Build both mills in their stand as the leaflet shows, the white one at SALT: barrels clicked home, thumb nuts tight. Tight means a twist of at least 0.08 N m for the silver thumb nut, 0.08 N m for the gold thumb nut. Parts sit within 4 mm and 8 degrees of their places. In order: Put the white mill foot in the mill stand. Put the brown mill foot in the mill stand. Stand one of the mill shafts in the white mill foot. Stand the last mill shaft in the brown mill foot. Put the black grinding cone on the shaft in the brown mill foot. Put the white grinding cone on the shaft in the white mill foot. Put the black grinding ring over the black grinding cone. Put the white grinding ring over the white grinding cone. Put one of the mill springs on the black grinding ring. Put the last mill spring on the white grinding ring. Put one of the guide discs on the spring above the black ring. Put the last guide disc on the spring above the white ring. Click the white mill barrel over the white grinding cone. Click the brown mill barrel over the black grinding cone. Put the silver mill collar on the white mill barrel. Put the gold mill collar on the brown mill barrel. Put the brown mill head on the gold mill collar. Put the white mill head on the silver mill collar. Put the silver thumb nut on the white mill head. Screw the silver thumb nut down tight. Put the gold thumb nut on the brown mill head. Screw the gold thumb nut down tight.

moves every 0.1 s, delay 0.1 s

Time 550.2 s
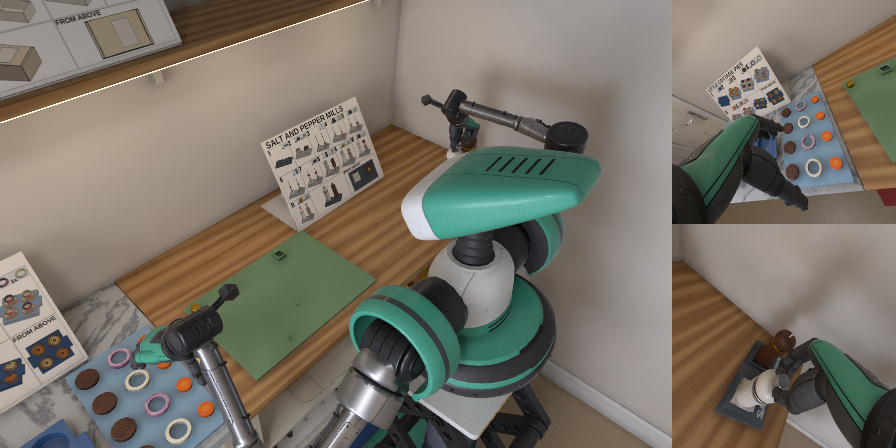C541 R593710593500600500568500574017t515530624i523561625m506563625r491540559l479540554e638661513 L422696378499600500588501453096t515512623i521394624m504394625r487393622l472396602e479713326

Rt500511497i500496499l500501498
Rt500506498i500498499m500496498r499501498
Rt500505499m500496499r499501499l500501499
Ri500499500r499502499
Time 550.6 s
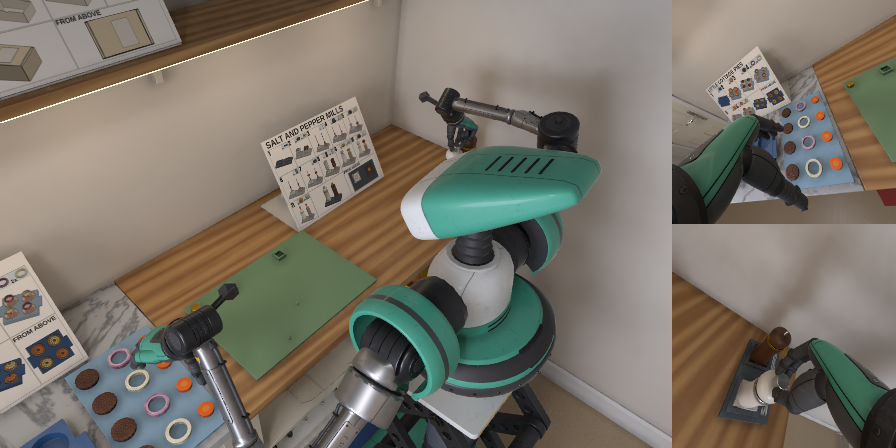C541 R592710593500600500575500567017t515530624i524561625m506563625r490541557l479541552e633655514 L422696378499600500588501453096t515512623i521394624m504394625r487393622l472396602e479713326

Rt500507499
Rt500506498r500501500
Rt500503499m500498499
Rt500499500i500500499m500500499r500499500
Rt500499500i500501500m500501500
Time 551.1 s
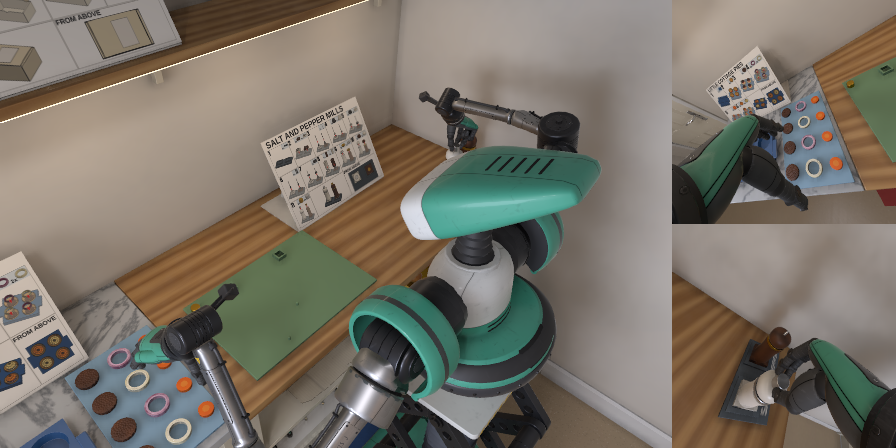C541 R592710593500600500575500567018t515529624i524562625m506563626r490543557l478542551e633655514 L422696378499600500588501453096t515512623i521394624m504394625r487393622l472396602e479713326

Rt500498500i500502500m500502500
Rt500498500i500503500m500502500
Rt500496500i500504500m500504500
Rt500495500i500507500m500506500r500499504l501498502
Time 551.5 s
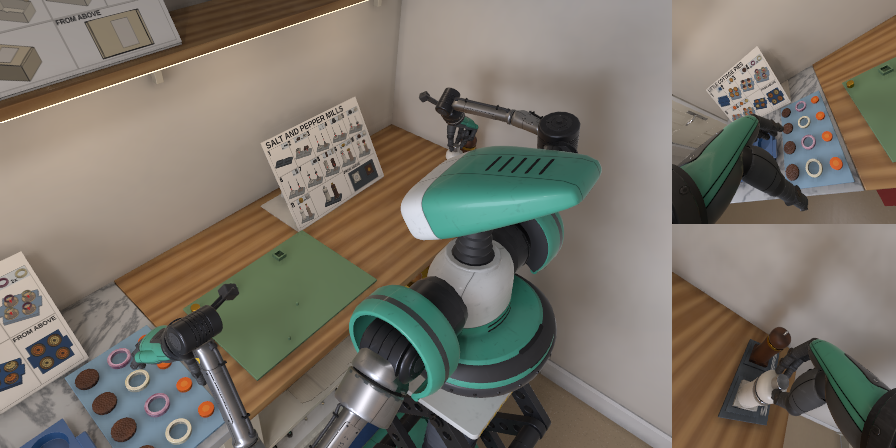C541 R592710593500600500574500567023t515527624i524564625m506566625r490542557l478542551e633655514 L422696378499600500588501453096t515512623i521394624m504394625r487393622l472396602e479713326

Rl500499503
Rr500499507l500498506
hold
R501500499500490500500r500500504l500500503
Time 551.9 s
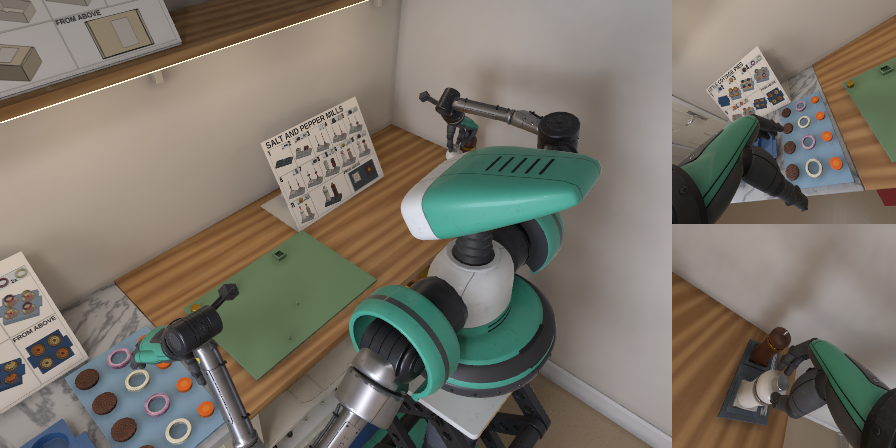C541 R592710593500600500575500567033t515522624i524570625m506571625r490540561l478540555e633655514 L422696378499600500588501453096t515512623i521394624m504394625r487393622l472396602e479713326

R502500499499476500500r500500502l501500502
R500501499499469500500
R498502499500470500500r500500501e516580495
R497502499500474500500l500500501
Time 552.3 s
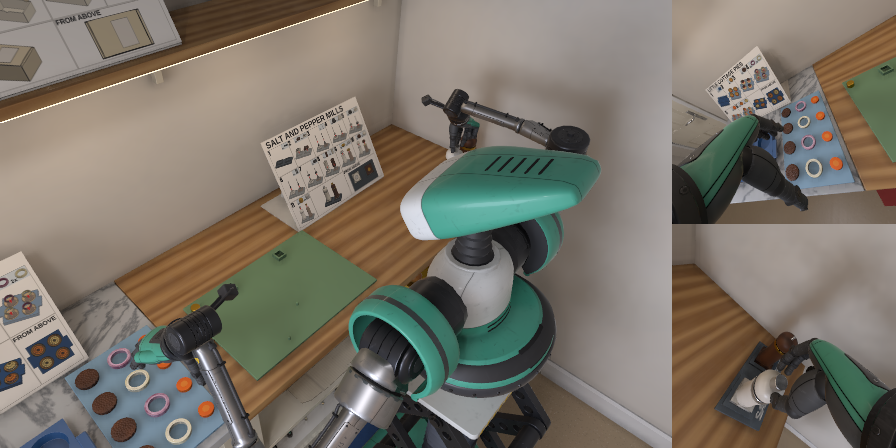C541 R593709593500600500554500584034t515522624i524571625m506572625r490540565l479539559e641667512 L422696378499600500588501453096t515512623i521394624m504394625r487393622l472396602e479713326

R502502500500485500500
R501500500
hold
hold
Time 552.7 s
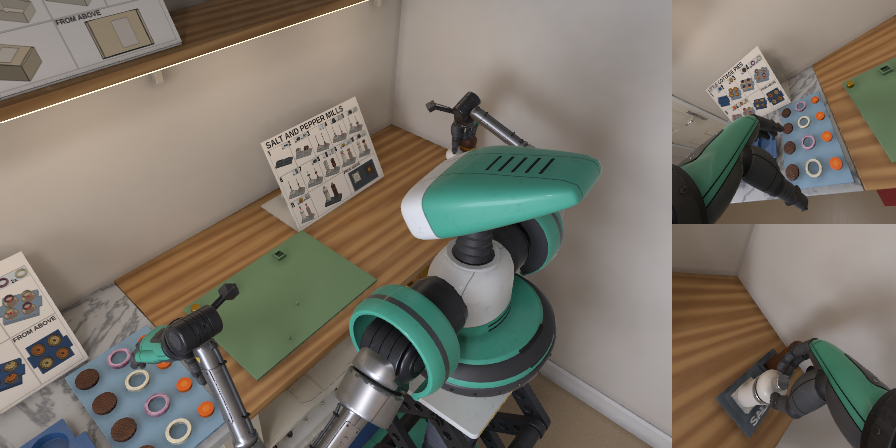C541 R592710593500600500531500595034t515522624i524571625m506572625r490540566l479539559e642687510 L422696379499600500588501453096t515512623i521394624m504394625r487393622l472396602e479713326

hold
hold
hold
R500501500
hold
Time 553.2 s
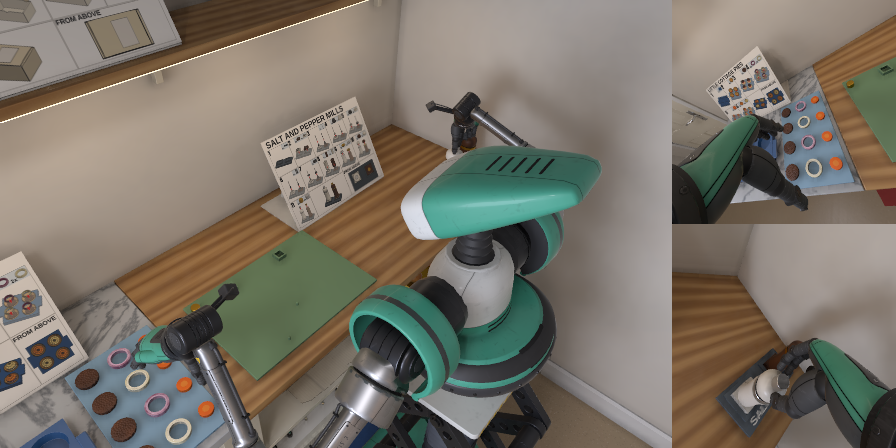C541 R592710593500600500532500595034t515522624i524571625m506572625r490540566l479539559e642687510 L422696378499600500588501453096t515512623i521394624m504394625r487393622l472396602e479713326

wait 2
Rt500505500i500496500m500495500
hold
Rt500505500i500496500m500495500
Rt500504500i500496500m500495500
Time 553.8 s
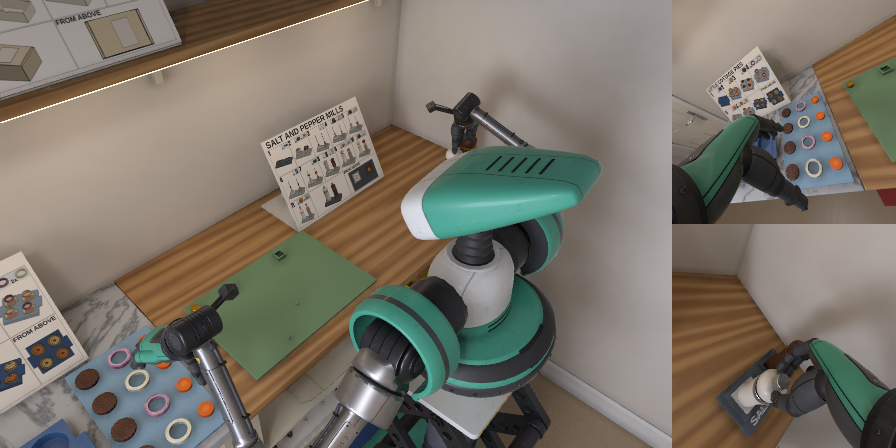C541 R592710593500600500532500595027t515525624i524568625m506568625r490540566l479539559e642687510 L422696378499600500588501453096t515512623i521394624m504394625r487393622l472396602e479713326

Rt500504500i500496500
Ri499499500m500498499
Rt501512497i499495499m500494498r500500498l500500498
Rt501513496i499495498m500494497r500500497l501500497
R500499500500504500500t501509497i499496499m500495498
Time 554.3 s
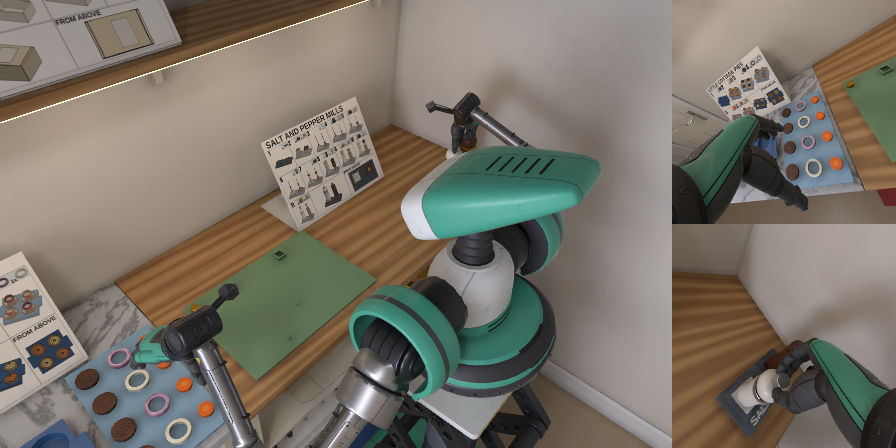C541 R592710593500600500532500595019t515530624i523564625m506564625r490540566l478539559e642687510 L422696378499600500588501453096t515512623i521394624m504394625r487393622l472396602e479713326

R499499500500511500500i499496499m500495498r500500497l501501497
R500499501500516500500t501510497i499495499m500494498r500500497
R502498501500519500500l500500498
R502498500500516500500t502512497i500495499m499493498r500500497l500500498
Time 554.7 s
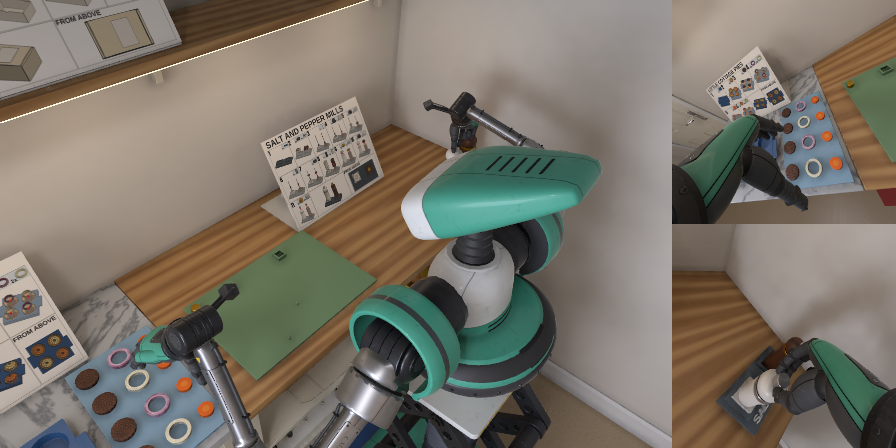C541 R592710593500600500544500590017t514531624i523563625m507563625r490540562l479540555e642678512 L422696378499600500588501453096t515512623i521394624m504394625r487393622l472396602e479713326

R500498500500509500500t503513497l500500498
hold
Rt503511497r500501498l500501498
hold
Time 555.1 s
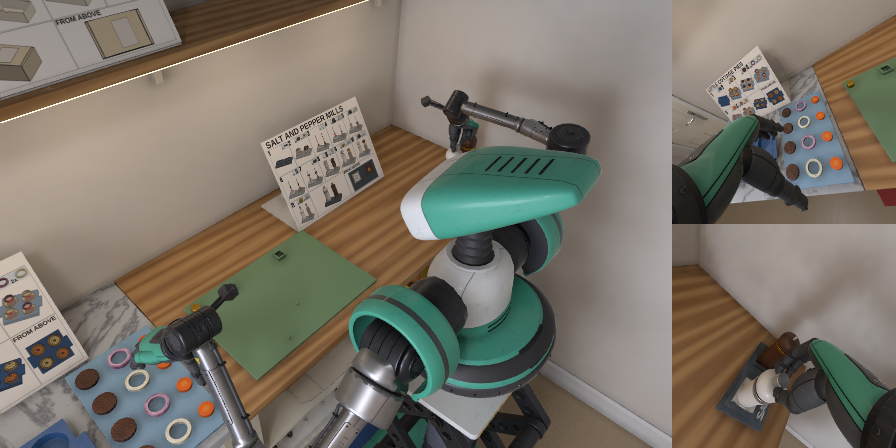C541 R592710593500600500557500582017t514531624i524563625m506563625r490540559l479540553e640662512 L422696378499600500588501453096t515512623i521394624m504394625r487393622l472396602e479713326

Rt503509498m500495498r500501498
Rt503508498i499496499r500501499l500501499
R499499499t503507498i499497499m500496498
Rr499502499
Rt503507498m500497499
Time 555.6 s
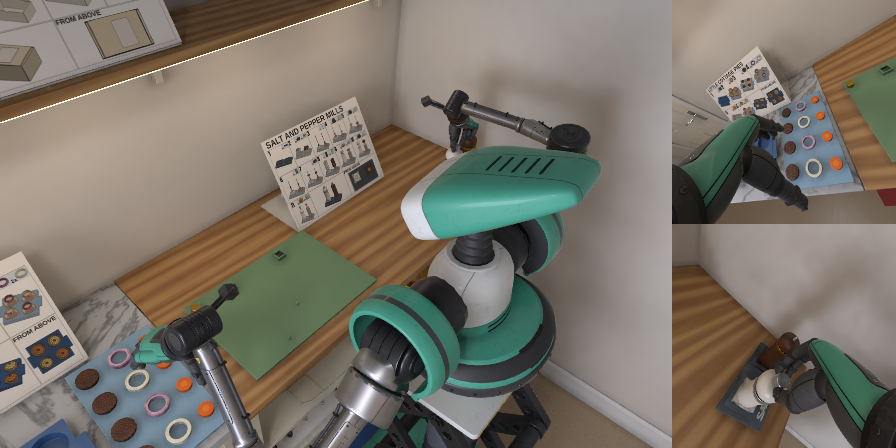C541 R592710593500600500557500582017t514530624i524563625m506563625r490541557l478542551e640662512 L422696378499600500588501453096t515512623i521394624m504394625r487393622l472396602e479713326

Rt503508498m500496499
R500498500t503510498i499496499
Rt502508498
Rt501503499i500499499m500499499
Rt500499500i500501500m500501500
Rt500499500
Rt500498500i500502500m500502500
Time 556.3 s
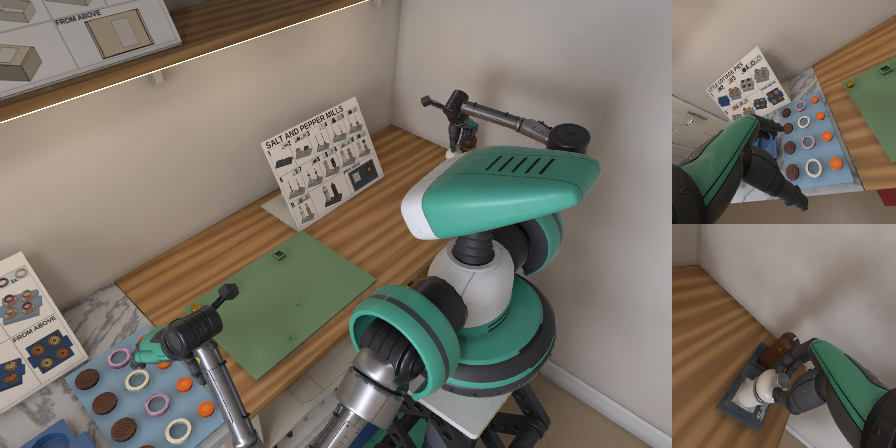C541 R592710593500600500557500582019t514529624i524564625m506564625r490543556l478542551e640662512 L422696378499600500588501453096t515512623i521394624m504394625r487393622l472396602e479713326

Rt500498500i500503500m500503500
Rt500495500i500505500m500506500r500499501l500500501
Rt501495500i500505500m500506500r500498504l500498504
Rr500499503l500499503
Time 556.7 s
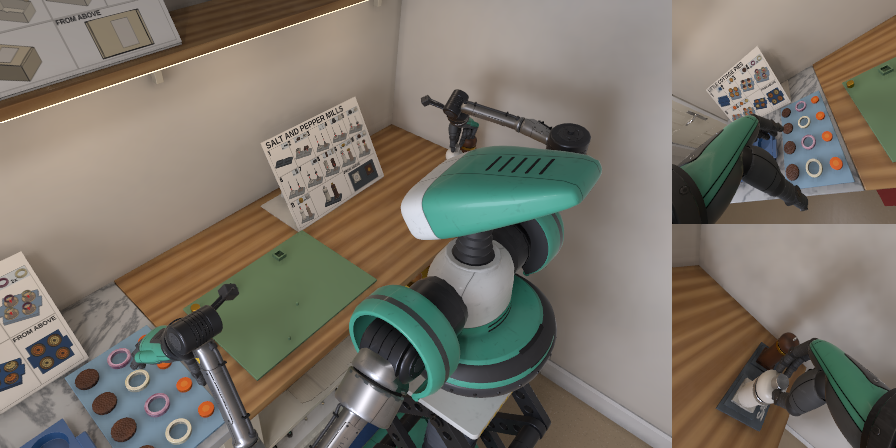C541 R592710593500600500557500582026t514526624i524567625m506567626r490543556l478542551e640662512 L422696378499600500588501453096t515512623i521394624m504394625r487393622l472396602e479713326

Ri500502500r500499507l501498505
R501500499500499500500l500500503
R501500500500493500500l500500503e507522499
R500501500500486500500r500500502l501500502e508557500
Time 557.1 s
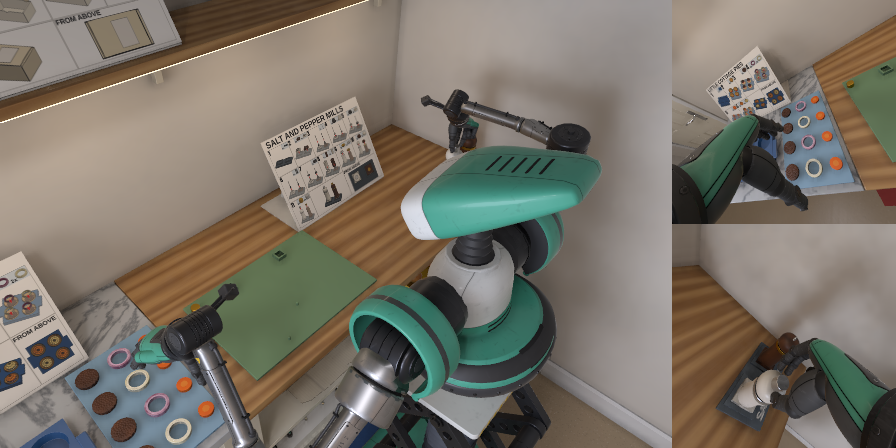C541 R592710593500600500556500583033t515523624i524571625m506571625r490541563l478540556e640662512 L422696378499600500588501453096t515512623i521394624m504394625r487393622l472396602e479713326

R499502499500483500500r500500502e503574499
R499502499500482500500
R502502500500481500500l500500501
R501500499500472500500
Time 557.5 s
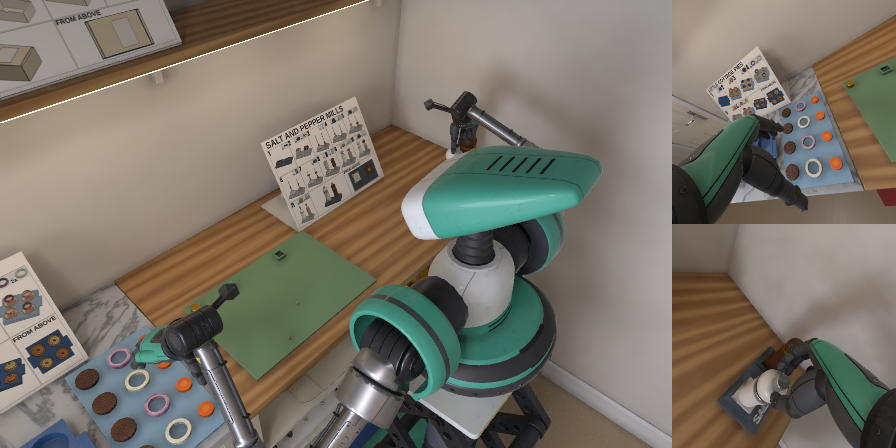C541 R592710593499600500536500593033t515523624i524571625m506571626r490541566l479540558e642686511 L422696378499600500588501453096t515512623i521394624m504394625r487393622l472396602e479713326

R501501499500462500500l500499501
R502502499500456500500
R502501500500455500500
R501500500501468500500
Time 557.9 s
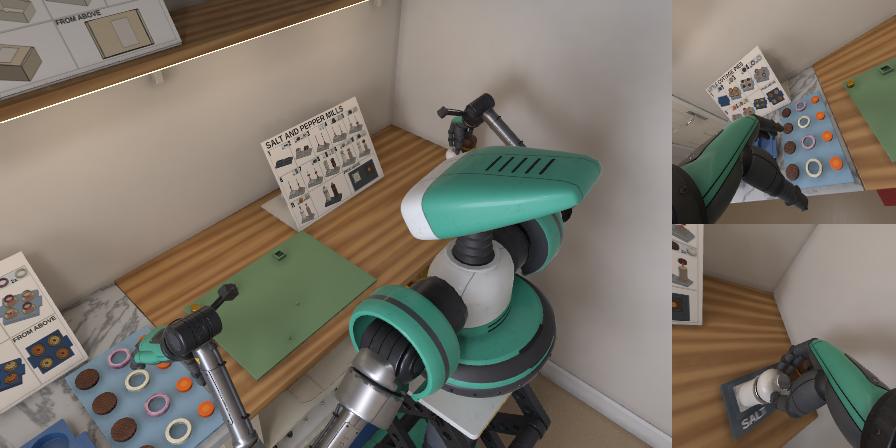C541 R592710592500600500487500599033t515523624i524571625m506571626r490541566l478539559e642699507 L422696378499600500588501453096t515512623i521394624m504394625r487393622l472396602e479713326

R500500500501486500500
hold
hold
hold
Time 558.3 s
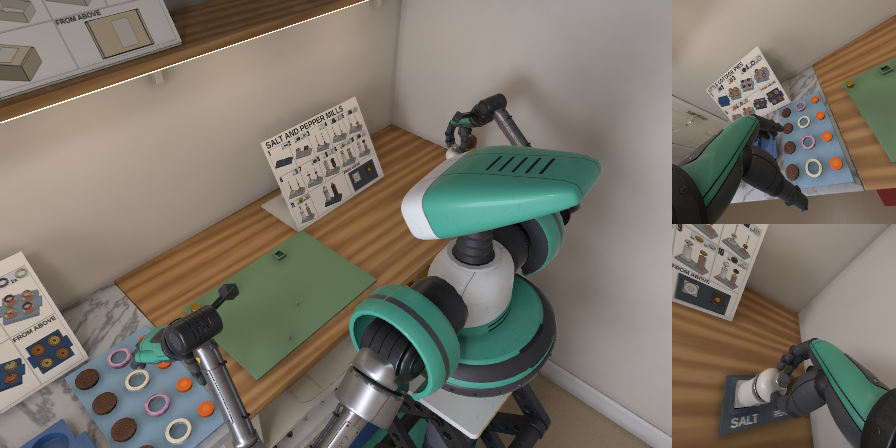C541 R593710593500600501459499591033t515523624i524571625m506571626r490541566l478539559e642700506 L422696378499600500588501453096t515512623i521394624m504394625r487393622l472396602e479713326

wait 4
R500500500
hold
hold
Rt500501500i500499500m500498500
Rt500507500i500494500m500492500
Rt500511500i500489500m500489500
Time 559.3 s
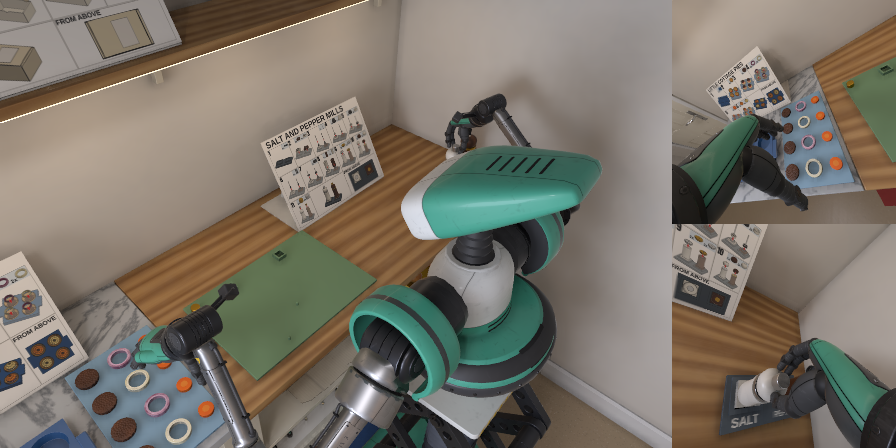C541 R593710593500600501459499591032t515523624i524570625m506570626r490541566l478539559e642701506 L422696378499600500588501453096t515512623i521394624m504394625r487393622l472396602e479713326

Rt501507499i499497500m500497499r500500499
Rt502519494i499491497m500491496r500500497l501501498
Rt503529488i498486495m499487494
R500500500500501500500t504531486i498482494m499484493r500500497l501501497
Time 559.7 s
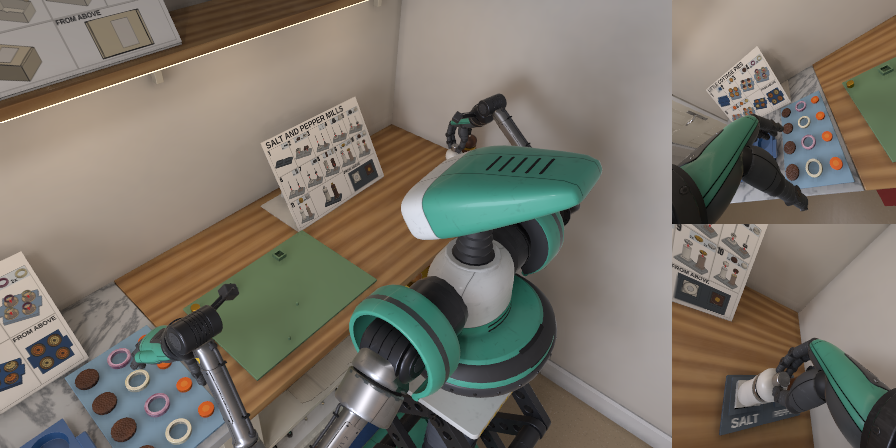C541 R593711593500600500459499591016t515532623i524565625m506563624r490541564l479539558e642701506 L422696378499600500588501453096t515512623i521394624m504394625r487393622l472396602e479713326

R500499500500512500500t504531486i497482494r500500497
R500499500500525500500t504531486l500500498
R500499501500522500500t504530487r500500497l500500498
Rt505528488i497485494m500487494l500500498
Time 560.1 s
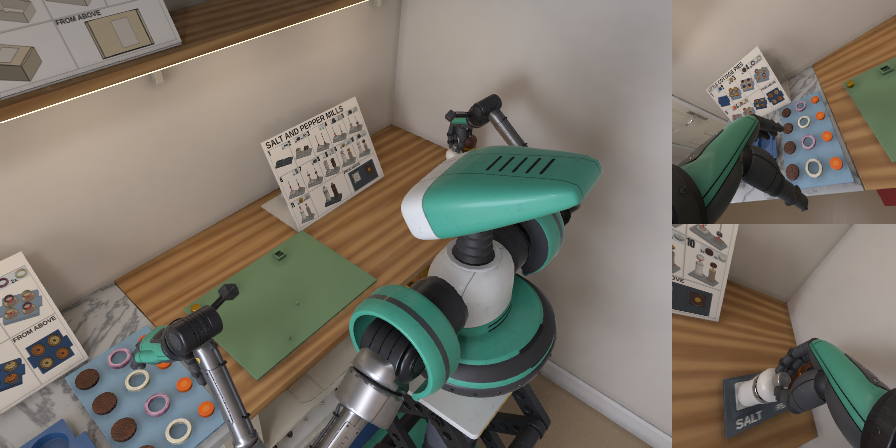C541 R593711593499600500480499598014t513533623i524563625m505562624r490541561l479540555e642700506 L422696378499600500588501453096t515512623i521394624m504394625r487393622l472396602e479713326

Rt507526489i497487495m500488495r500501497l500501498
Rt507524491i498488496m500489496r500501497l500501498
R500499500500501500500t507522492i498489496m501490496l500501498
R500500499500511500500t507521492r500501498l500501498
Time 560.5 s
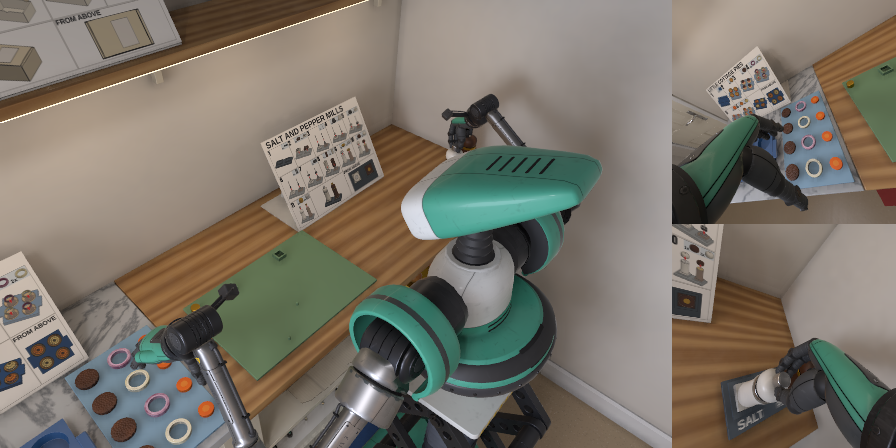C541 R593710593499600500484500599015t512533623i524563625m505562625r490541558l478541553e642699506 L422696378499600500588501453096t515512623i521394624m504394625r487393622l472396602e479713326

R500500499500522500500t506520493m500491496e502487504
R500499500500519499500i498490497r500501499
R500499500500509499500t507520493r500501499
hold
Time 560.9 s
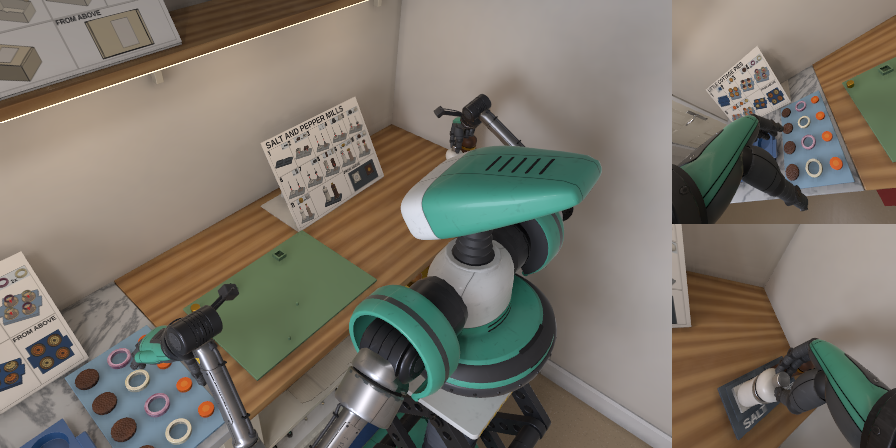C541 R593710593500600500506500600015t512532623i524563625m506562625r490542556l478542551e642696508 L422696378499600500588501453096t515512623i521394624m504394625r487393622l472396602e479713326

hold
Rt508521492i498489496
hold
R500499500500505500500
R499499500500518500500
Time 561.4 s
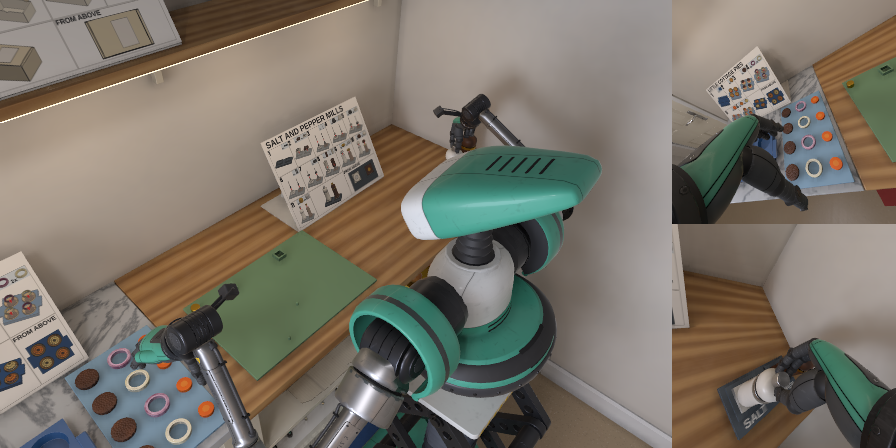C541 R593711593500600500507500600015t513532623i524563625m506562625r490543556l478542551e642695508 L422696378499600500588501453096t515512623i521394624m504394625r487393622l472396602e479713326

R500499500500524500500t509522492m500490496
R500499500500516500500
hold
hold
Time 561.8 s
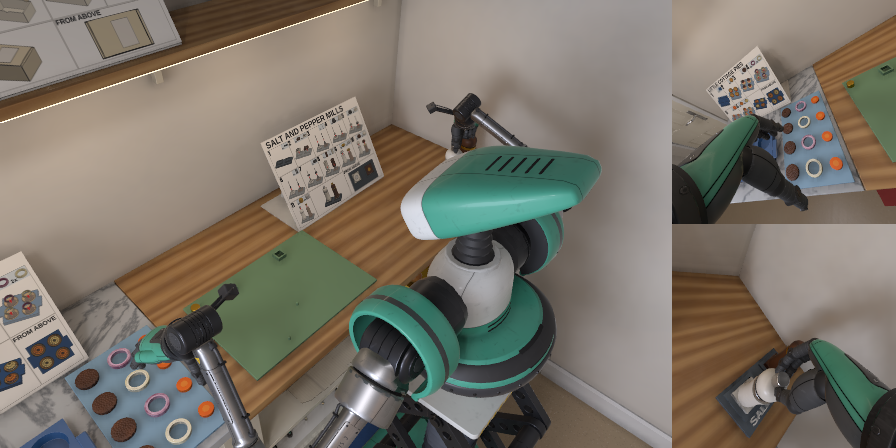C541 R593711593500600500531500595014t512532623i524563625m507562625r490543556l478542551e642690510 L422696378499600500588501453096t515512623i521394624m504394625r487393622l472396602e479713326

hold
hold
R500499500500507500500t510522492i497489496
R499499500500514500500
R499499500500517500500e496475507
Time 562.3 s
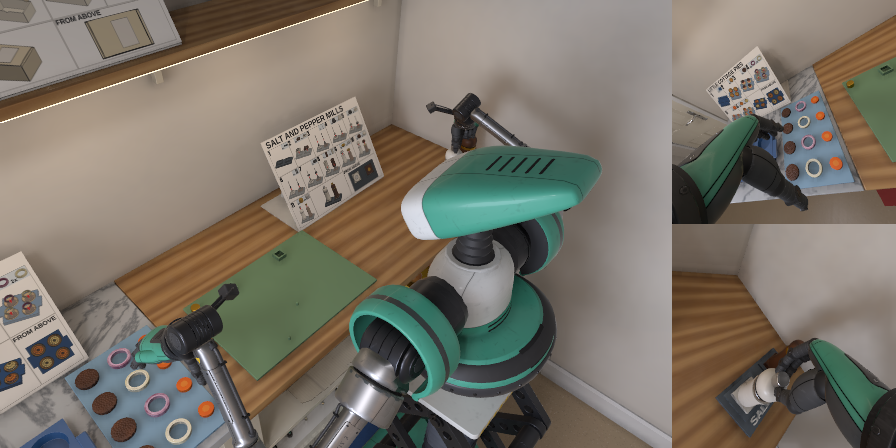C541 R593711593500600500534500594015t513532623i524563625m507562625r490543556l478542551e642688510 L422696378499600500588501453096t515512623i521394624m504394625r487393622l472396602e479713326

R501499500500513500500
Rt511521492i497486495m499494497e498493502
R501499500500502500500
hold
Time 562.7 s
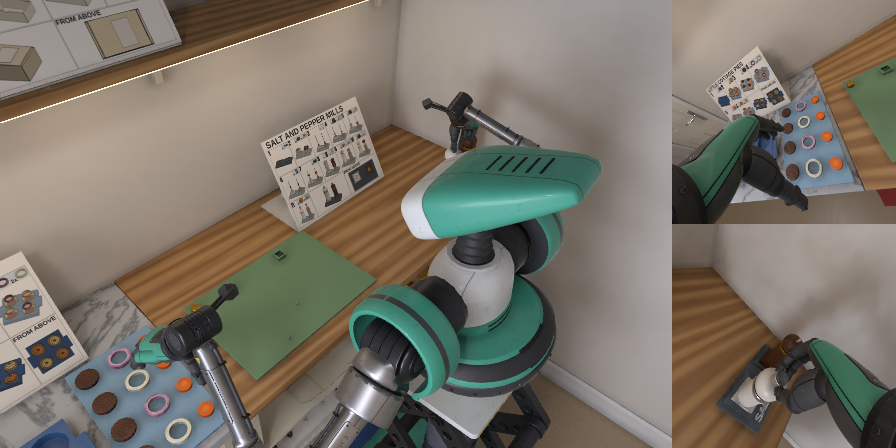C541 R592711593500600500549500587013t513533623i524564625m506559624r490543556l478542551e641681512 L422696378499600500588501453096t515512623i521394624m504394625r487393622l472396602e479713326

Rm500497498
hold
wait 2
R501499499t512522492i497484495m500496499
hold
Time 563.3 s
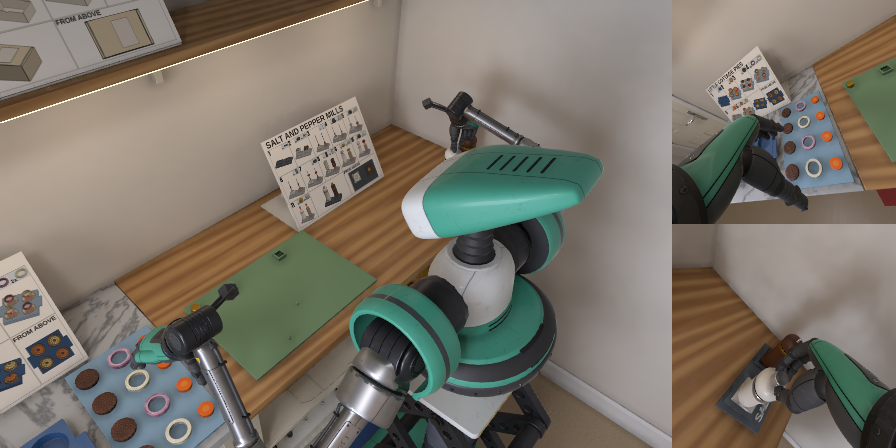C541 R593710593500600500549500587013t513534623i524564625m505559623r490543556l478542551e641681512 L422696378499600500588501453096t515512623i521394624m504394625r487393622l472396602e479712326

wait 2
Rt508514495i497490497m500497499
Rt502504499i499497499m500499500
Rt500499500i500501500m500501500
Rt500499500i500501500m500502500
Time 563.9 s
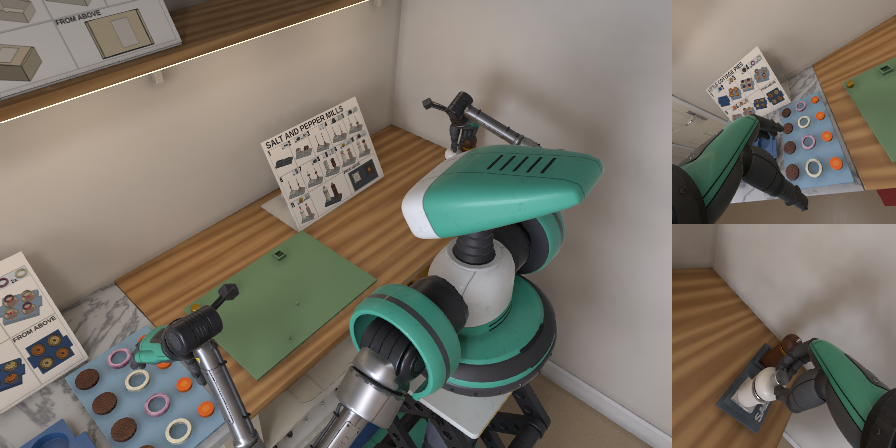C541 R593710593500600500549500587013t513534623i525566626m505559624r490543556l478542551e641680512 L422696378499600500588501453096t515512623i521394624m504394625r487393622l472396602e479712326

Rt501499500i500501500
Rt501498500i500502500m500503500
Rt501495500i500504500m500506500r500499502l500499501
Rt502493500i499503500m500506501r500499504l501498503
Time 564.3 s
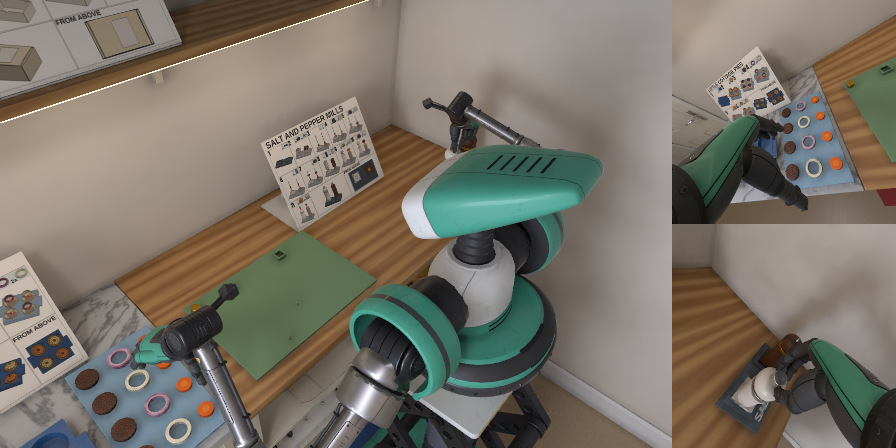C541 R593710593500600500550500587018t513531624i525568626m505561624r490543556l478542551e641681512 L422696378499600500588501453096t515512623i521394624m504394625r487393622l472396602e479712326

Rt502494500i499500499m501505501l501498506
Ri499498500r500499506
R500499500t500500501
R499498501r500499505l500500502
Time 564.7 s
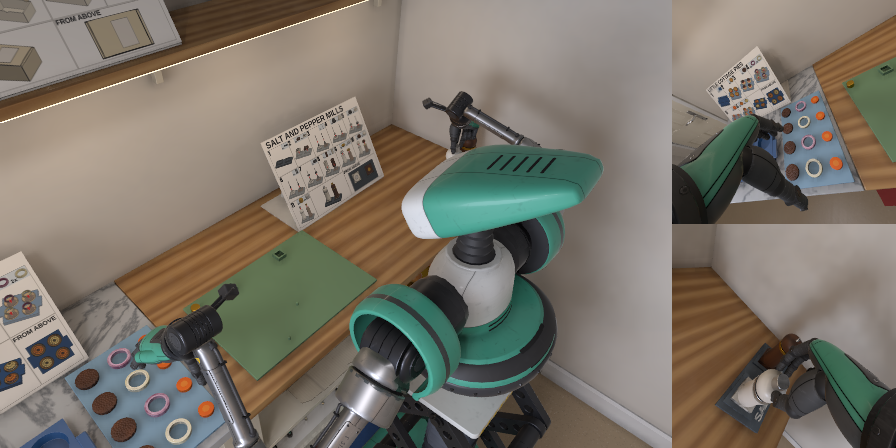C541 R593710593500600500550500587029t515524624i524569625m506567625r490541561l479539556e641681512 L422696378499600500588501453096t515512623i521394624m504394625r487393622l472396602e479712326

Rr500500502l500500502
R499502501r500500502
R500505500m500501501
R500506500
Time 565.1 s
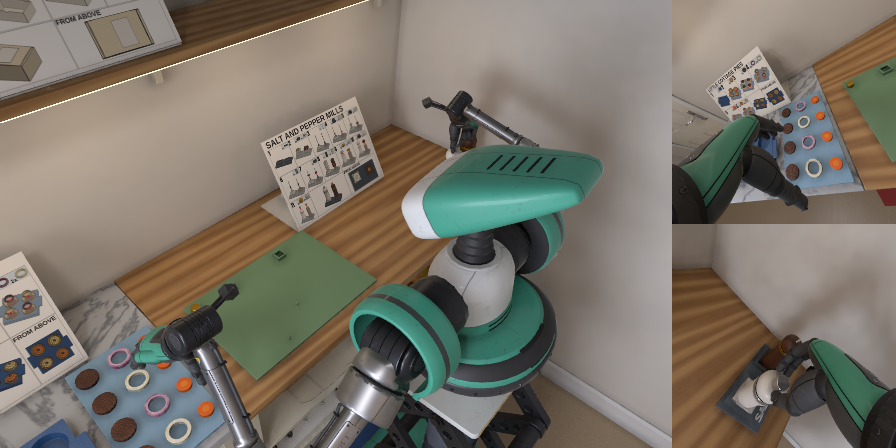C541 R592710593500600500550500587028t515525625i524568626m506568625r490541565l478539559e640681513 L422696378499600500588501453096t515512623i521394624m504394625r487393622l472396602e479712326

R500505500l501500501
hold
hold
R500499500
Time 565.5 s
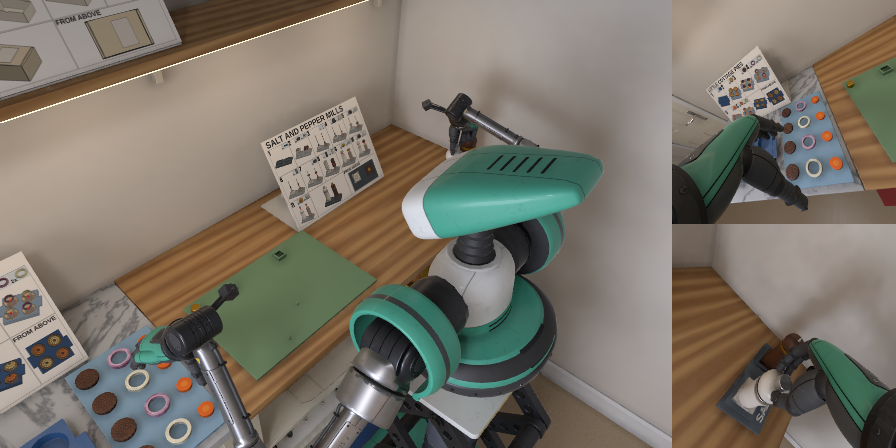C541 R592712593500600500550500587029t515525625i524568626m506569626r490541566l479539559e640681512 L422696378499600500588501453096t515512623i521394624m504394625r487393622l472396602e479712326

R500496500m500499499
R500493500t501500499
R500491500
R500494499
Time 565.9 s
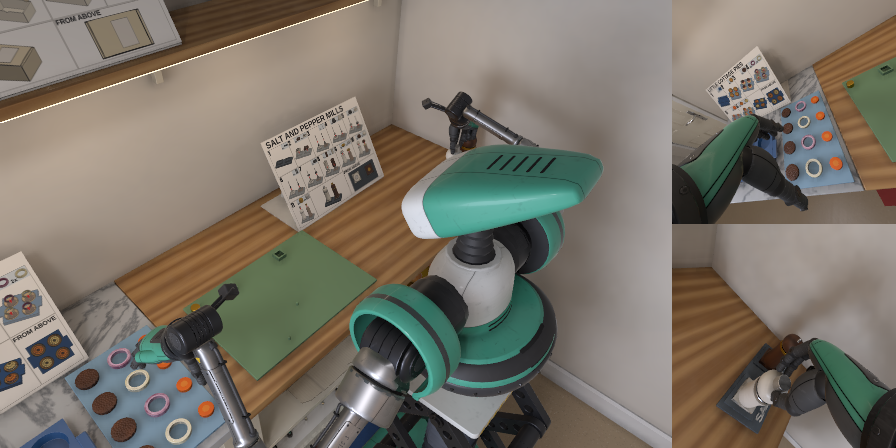C541 R592710593500600500550500587028t515525625i524568626m506568625r490541566l479539560e640682513 L422696378499600500588501453096t515512623i521394624m504394625r487393622l472396602e479712326

hold
Rt499500501
hold
hold
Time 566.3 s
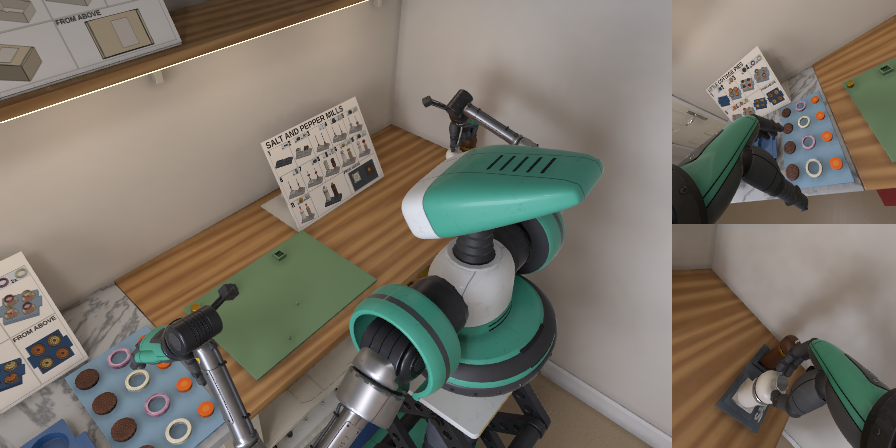C541 R592709593500600500550500587028t515525624i524568626m506568625r490541566l479539560e640682513 L422696378499600500588501453096t515512623i521394624m504394625r487393622l472396602e479712326

hold
hold
Rt500495500i500505500m500505501
hold
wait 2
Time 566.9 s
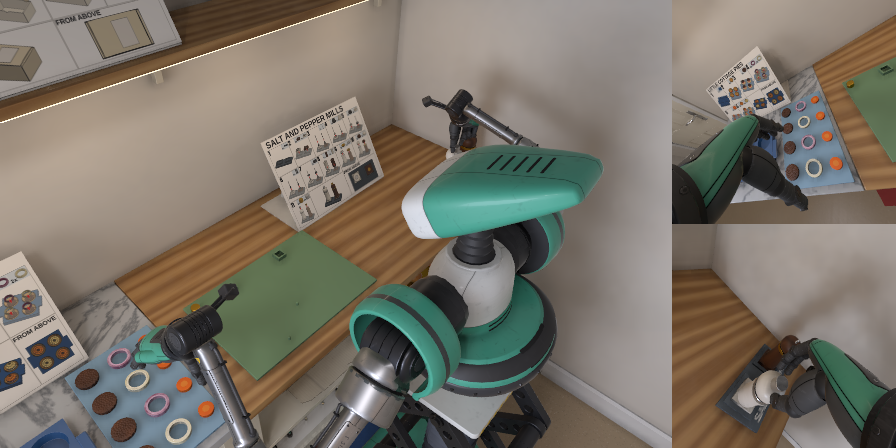C541 R592709593500600500550500587037t515521625i524573626m506573626r490541566l479539560e640682513 L422696378499600500588501453096t515512623i521394624m504394625r487393622l472396602e479712326

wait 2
R499492500
R498481500
R487480494500496500500
R469488486500490500500
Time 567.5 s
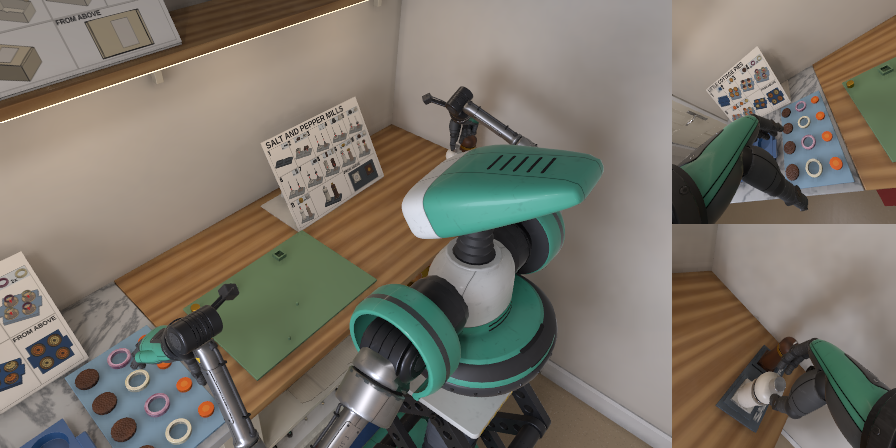C541 R592705593500600500550500587038t515520625i524573626m506573626r490541566l479539560e638683514 L422696378499600500588501453096t515512623i521394624m504394625r487393622l472396602e479712326

R455498480500486500500
R450505478500485500500
R449510478500485500500
R449511478500485500500
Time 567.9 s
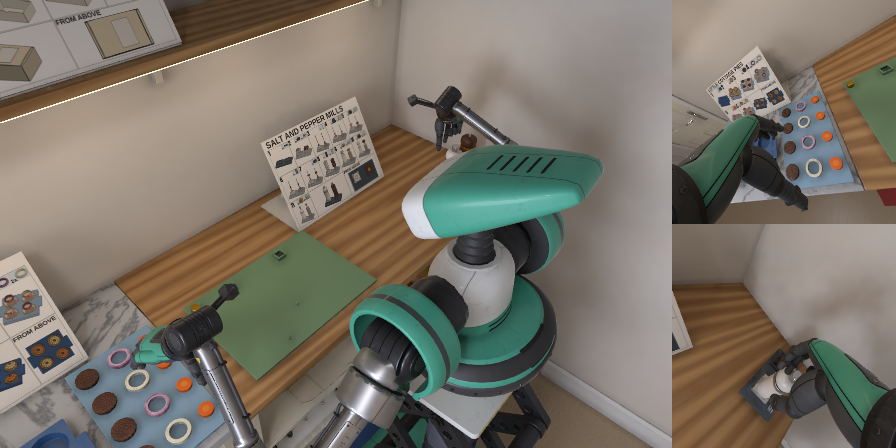C541 R576703585500600500534500594038t515520625i524573626m506573626r490541566l479539560e632689516 L422696378499600500588501453096t515512623i521394624m504394625r487393622l472396602e479712326

R449510478499484500500
R449510478499484500500
R449510477500485501500
R449510476500485501500
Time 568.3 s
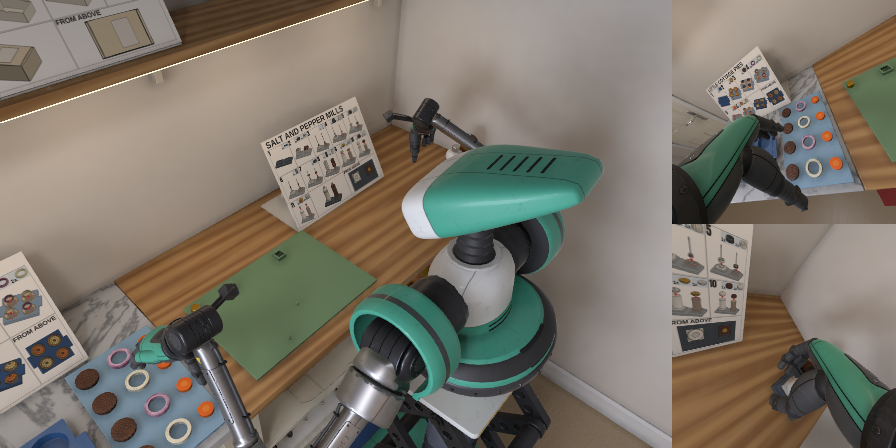C541 R554708576501600500512500599038t515520625i524573626m506573626r490541566l479539560e622696519 L422696378499600500588501453096t515512623i521394624m504394625r487393622l472396602e479712326

R450510476500484500500
R450511476500484500500
R451511475500484501500
R451511474500484501500e473508501
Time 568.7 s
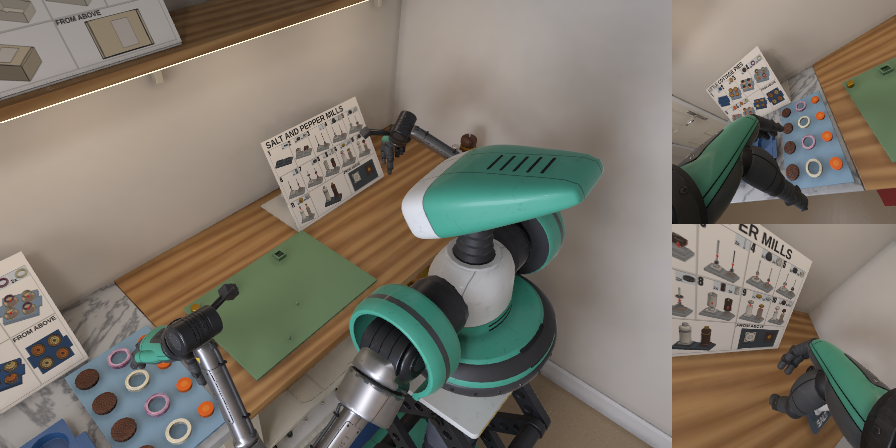C541 R533712566501600500489500599038t515520625i524573626m506573626r490541566l479539560e609702521 L422696378499600500588501453096t515512623i521394624m504394625r487393622l472396602e479712326

R452511472500485500500e473507501
R452511472500485500500
R453511471500484501500
R454512470499484501500
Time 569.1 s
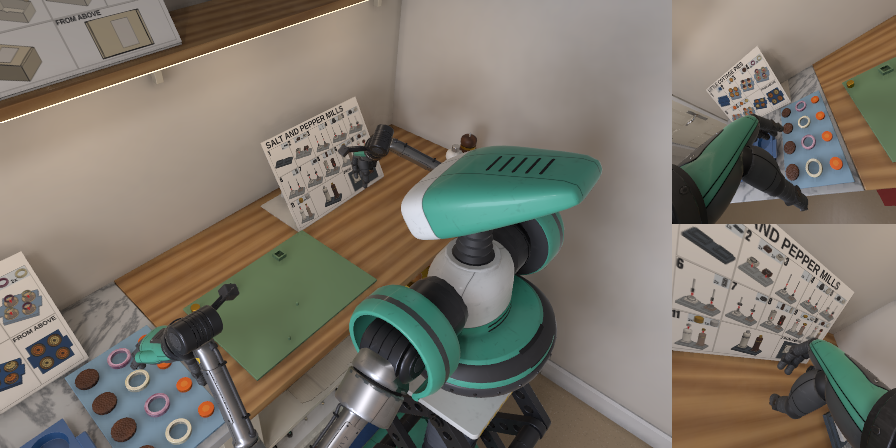C541 R513717555501600500467500595038t515520625i524573626m506573626r490541566l479539560e597705521 L422696378499600500588501453096t515512623i521394624m504394625r487393622l472396602e479713326

R455512469499484501500
R455512468500484501500
R455512467500485501500
R456512466500485500500
